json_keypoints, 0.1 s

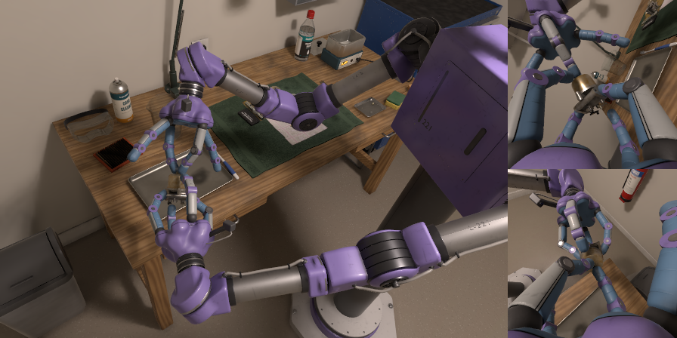R 713 -174 296, 30 68 -67, 57 -69 -44, 4, tips 0 -9 178, 139 0 163, -1 14 179, -139 0 163. L 728 -122 248, -3 -100 -1, -95 3 -32, 38, tips 0 26 175, 60 0 179, -4 -32 179, -59 0 178. Camera 782 438 993, -27 -61 -75, -95 30 10
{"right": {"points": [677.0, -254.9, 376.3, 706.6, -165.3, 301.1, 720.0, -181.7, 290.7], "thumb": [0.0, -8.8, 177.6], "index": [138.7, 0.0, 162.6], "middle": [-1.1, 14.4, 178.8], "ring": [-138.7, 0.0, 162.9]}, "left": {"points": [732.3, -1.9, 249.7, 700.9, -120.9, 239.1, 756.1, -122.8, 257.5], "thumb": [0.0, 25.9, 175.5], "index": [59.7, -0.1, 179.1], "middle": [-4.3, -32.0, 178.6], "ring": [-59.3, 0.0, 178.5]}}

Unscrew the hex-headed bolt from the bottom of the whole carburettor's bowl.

{"right": {"points": [675.2, -256.2, 375.2, 702.6, -164.0, 301.8, 720.3, -185.4, 288.0], "thumb": [0.0, -12.8, 177.6], "index": [138.8, 0.0, 162.5], "middle": [-1.1, 19.4, 178.8], "ring": [-139.3, 0.0, 162.9]}, "left": {"points": [731.6, -8.6, 255.1, 706.7, -127.7, 248.3, 747.5, -129.2, 261.9], "thumb": [0.0, -0.7, 160.0], "index": [59.4, -0.1, 179.1], "middle": [0.8, 20.7, 135.3], "ring": [-59.4, 0.0, 178.4]}}
